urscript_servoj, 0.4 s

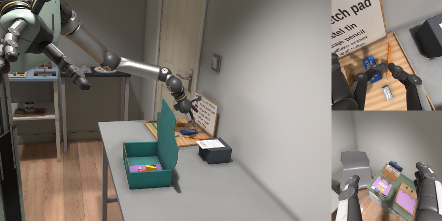R joints 38 125 -23 141 -71 -28 -121, 411 -577 560, 61 -61 -50, -51 -79 34, 126, tips 0 -75 145, 23 74 147, 0 74 147, -23 74 147. L joints 33 34 -24 60 -40 -43 140, 710 419 93, 50 9 -86, -2 -99 -12, 3, tips 0 11 145, 23 -103 129, 0 -9 146, -23 -103 129. Torso joints 890. Base. Camera 635 -1045 695, -5 94 -35, 99 8 8
servoj([0.6551, 2.1733, -0.3953, 2.4690, -1.2421, -0.4913, -2.1143]) # right
rq_move(0) # right
set_thumb([0.000, -0.075, 0.145]) # right
set_index([0.023, 0.074, 0.147]) # right
set_middle([0.000, 0.074, 0.147]) # right
set_ring([-0.023, 0.074, 0.147]) # right
servoj([0.5833, 0.5954, -0.4159, 1.0521, -0.6946, -0.7575, 2.4492]) # left
rq_move(249) # left
set_thumb([0.000, 0.011, 0.145]) # left
set_index([0.023, -0.103, 0.129]) # left
set_middle([0.000, -0.009, 0.146]) # left
set_ring([-0.023, -0.103, 0.129]) # left
set_torso([0.890])
set_base([0.000, 0.000, 0.0000])

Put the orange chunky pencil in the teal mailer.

servoj([0.6527, 2.1723, -0.3934, 2.4678, -1.2428, -0.4915, -2.1139]) # right
servoj([0.5983, 0.5695, -0.4463, 0.9675, -0.6277, -0.7100, 2.3933]) # left
rq_move(248) # left
set_index([0.023, -0.102, 0.130]) # left
set_middle([0.000, -0.010, 0.147]) # left
set_base([0.000, 0.000, -0.0003])
